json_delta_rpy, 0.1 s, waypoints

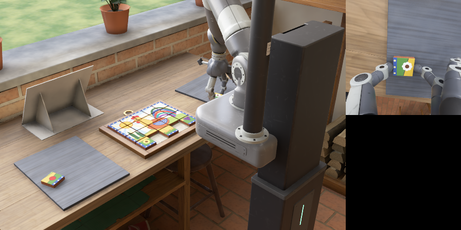R 495 -324 34, 0 0 -100, 19 -98 0, 54, tips 0 -40 176, 30 119 162, 0 37 178, -30 125 156. Base. Camera -650 971 906, 65 -58 -49, -67 -74 -2

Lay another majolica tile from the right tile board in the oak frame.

{"arm": {"rotation": {"roll": 0.0, "pitch": 0.0, "yaw": 0.2}, "grip": 0.24, "thumb": {"thumb_x": 0.0, "thumb_y": 7.0, "thumb_z": -1.0}, "index": {"index_x": 0.0, "index_y": 2.0, "index_z": -2.0}, "middle": {"middle_x": 0.0, "middle_y": -10.0, "middle_z": -2.0}, "ring": {"ring_x": 0.0, "ring_y": -7.0, "ring_z": 6.0}}, "base": {"forward": 0.2, "left": 0.0, "turn_left": 0.0}}
